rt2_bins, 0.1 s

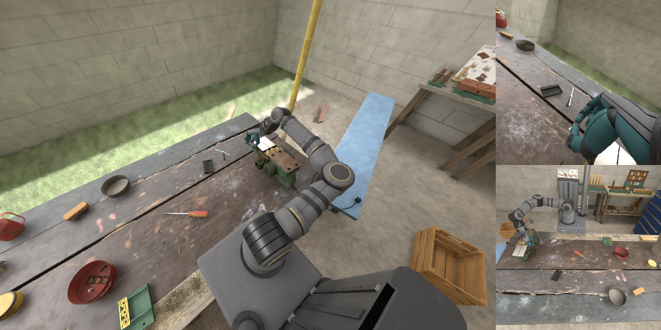R 435 -249 987, -13 34 -93, 99 12 -10, 1, tips 15 28 90, 15 47 92, 5 37 57. Base. Head -38 52. Camera -2 111 1559, 49 -39 -78, -62 -78 0

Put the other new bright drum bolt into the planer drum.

0 121 118 130 129 129 124 255 128 128 128 128 128 128 128 128 128 128 128 128 128 128
